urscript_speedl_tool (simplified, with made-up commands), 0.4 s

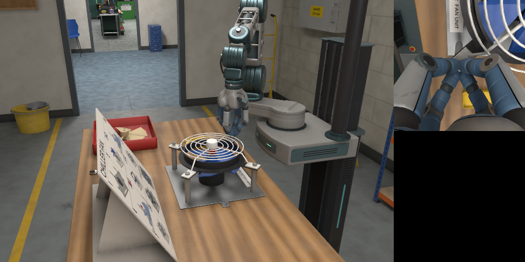R 121 469 1134, 0 100 0, -87 0 49, 5, tips 0 -12 157, 11 0 157, 0 12 157, -12 0 157. Base. Camera 597, 0 38 92, 100 1 0

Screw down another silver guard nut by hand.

speedl(in_tool([0.000, 0.002, 0.001, 0.01, -0.01, -1.97]), a=5)
rq_move(245)
set_thumb([0.000, 0.000, 0.000])
set_index([0.000, 0.000, 0.000])
set_middle([0.000, 0.000, 0.000])
set_ring([0.000, 0.000, 0.000])
set_base([0.000, 0.000, 0.000])
